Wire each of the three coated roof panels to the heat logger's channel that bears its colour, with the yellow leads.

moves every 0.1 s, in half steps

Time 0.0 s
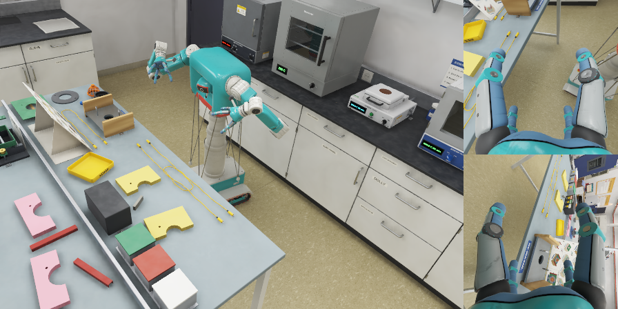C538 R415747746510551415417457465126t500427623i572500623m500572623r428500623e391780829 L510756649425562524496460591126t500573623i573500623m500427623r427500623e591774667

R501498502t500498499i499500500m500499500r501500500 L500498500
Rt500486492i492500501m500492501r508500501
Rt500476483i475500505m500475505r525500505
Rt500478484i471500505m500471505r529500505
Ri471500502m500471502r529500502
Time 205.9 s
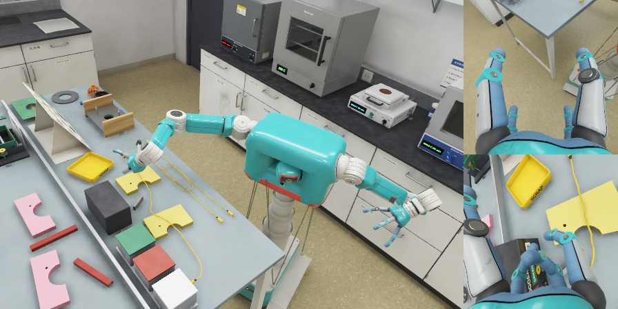C538 R407764551441574532565567465067t500402605i515500623m500483579r485500623e455734606 L663756477423562486454459579126t500573623i573500623m500427623r427500623e727774531

R500508607501512502500
R499512602501512502500
R498518598501514502500 L500498500
R497518599500514500500
R498518601501516502500
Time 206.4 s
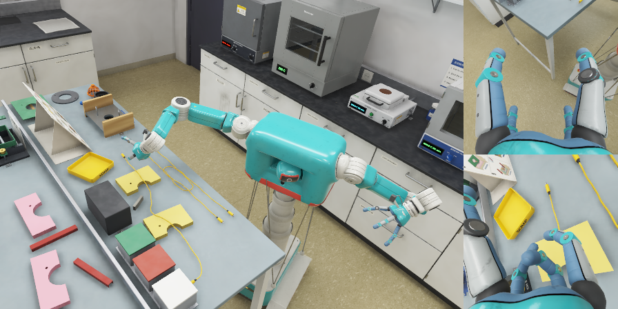C538 R407769583445573540559568457067t500402605i515500623m500483579r485500623e457730629 L664756478423562486454460579126t500573623i573500623m500427623r427500623e727774531

R499520600501516502500 L504498502
R497522599501516502500 L501500502
R495522601501514502500
R495526601503514500500
R494530599503514500500
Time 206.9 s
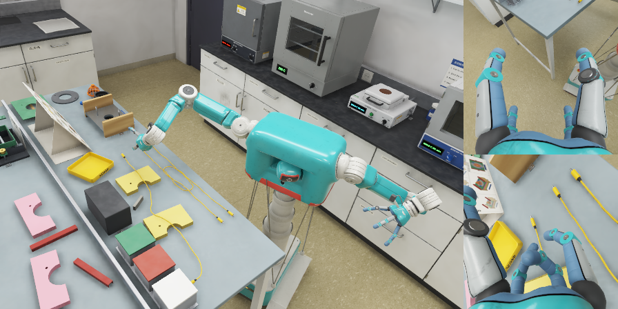C538 R407777610450571549551570451067t500402605i515500623m500483579r485500623e464722646 L664756478422562486454460579126t500573623i573500623m500427623r427500623e727774532

R494534596501514502500
R493536592500512500500
R492536580500510500500
R492536567
R494532551500504500500
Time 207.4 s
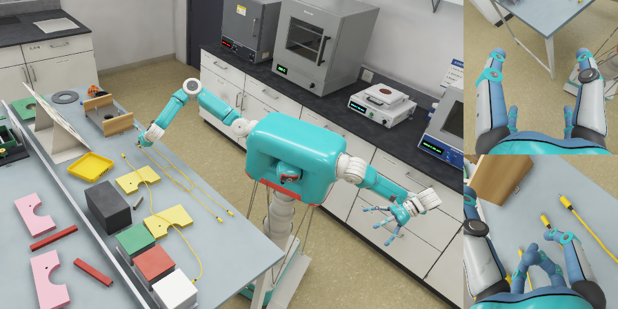C538 R405787632454571553547571447067t500402605i515500623m500483579r485500623e470715653 L664756478423562486454460579126t500573623i573500623m500427623r427500623e727774532

R494526538
R496514518
R499504506
hold
hold
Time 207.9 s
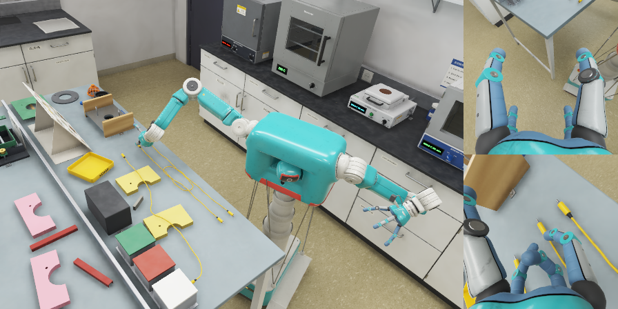C538 R404790635454571553546571446067t500402605i515500623m500483579r485500623e471715653 L664756478423562486454460579126t500573623i573500623m500427623r427500623e727774532

hold
R490516510500502500500
R482532519500506500500
R482538519500506500500
R489530511500504500500
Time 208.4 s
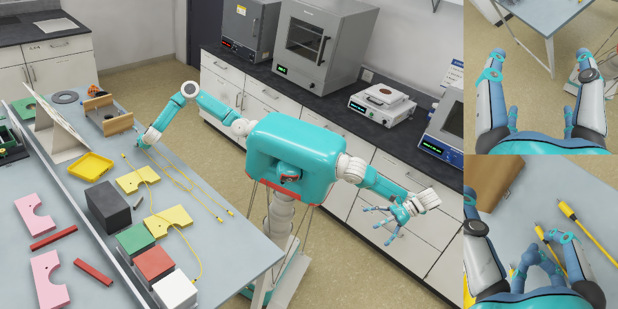C538 R401795638456571555545570445067t500402605i515500623m500483579r485500623e469719652 L664756478423562486454460579126t500573623i573500623m500427623r427500623e727774532

R495514507
hold
hold
hold
hold
